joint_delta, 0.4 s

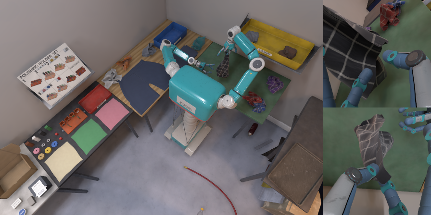R joints 125 34 -72 76 123 -106 26, 396 -24 1195, 0 -1 -100, 65 76 -1, 0, tips 0 -6 124, 75 0 122, 0 6 124, -76 0 122. L joints 63 69 -82 137 -53 -7 -147, 345 48 964, 21 -96 -18, -98 -21 -1, 24, tips 0 19 123, 93 0 111, 0 -18 123, -96 0 109. Torso joints 391. Base. Camera -709 -375 2350, 30 35 -89, 65 -76 -8

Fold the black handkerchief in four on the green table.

R500500500500500500501500t500515491i500500500m500481488r500500500 L507495492498503494497500t500500500i503500497m500500500r500500500
